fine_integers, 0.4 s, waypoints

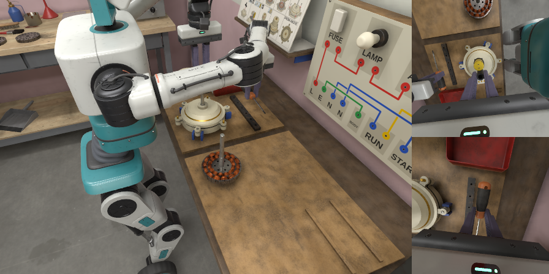R 540 7 76, 1 3 -100, 100 -3 1, 27. L 325 -6 217, 0 -1 -100, -100 2 0, 20. Base. Camera 68 -761 649, 25 70 -67, 94 -35 -2
54014,708,7625,-22443,-21778,-367,2659,32490,-630,21716,21868,-22408,77,1977,0,0,0

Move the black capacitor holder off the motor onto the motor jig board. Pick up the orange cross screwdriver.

51620,369,10444,-21486,-20160,-3335,13,31735,5478,25287,21866,-22575,100,0,-8,6,3
